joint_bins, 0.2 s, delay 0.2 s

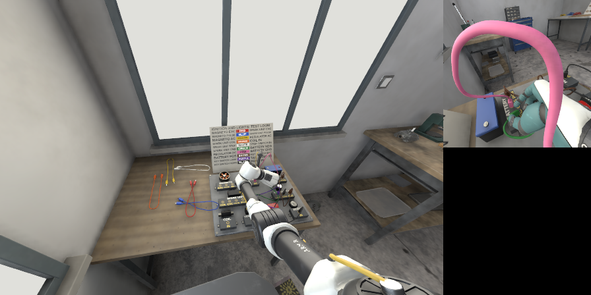R joints 36 6 36 -51 -78 161, 545 -446 72, 49 -49 -72, -70 -71 0, 8, tips 15 31 124, 15 64 125, 7 43 74, -10 40 66, -22 39 59. Torso joints 443. Base. Camera 66 -9 740, 76 -20 -62, -25 -97 1

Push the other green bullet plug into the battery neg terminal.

128 128 130 128 127 127 21 128 128 128 128 128 128 128 128 128 128 128 128 128 128 128 128 128 128 128
